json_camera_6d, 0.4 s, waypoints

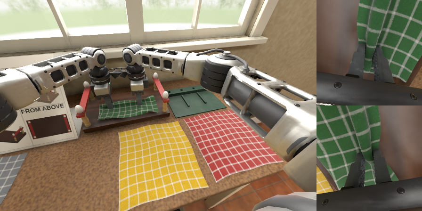R -86 -21 572, 0 75 66, -15 -65 75, 16. L -214 -4 553, 1 75 66, 23 64 -73, 15. Base. Head -18 42. Camera 408, 0 -74 -67
{"right": {"position": [-0.086, -0.021, 0.572], "rotation": [-0.989, 0.098, -0.110, -0.147, -0.650, 0.746], "gripper": 0.016}, "left": {"position": [-0.214, -0.004, 0.553], "rotation": [0.973, -0.160, 0.168, 0.232, 0.644, -0.729], "gripper": 0.015}, "base": [0.000, 0.000, 0.000], "head": [-0.315, 0.734]}

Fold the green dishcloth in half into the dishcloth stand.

{"right": {"position": [-0.086, -0.017, 0.576], "rotation": [-0.989, 0.097, -0.111, -0.147, -0.643, 0.751], "gripper": 0.020}, "left": {"position": [-0.213, 0.001, 0.556], "rotation": [0.973, -0.160, 0.168, 0.232, 0.641, -0.731], "gripper": 0.018}, "base": [0.000, 0.000, 0.000], "head": [-0.314, 0.734]}
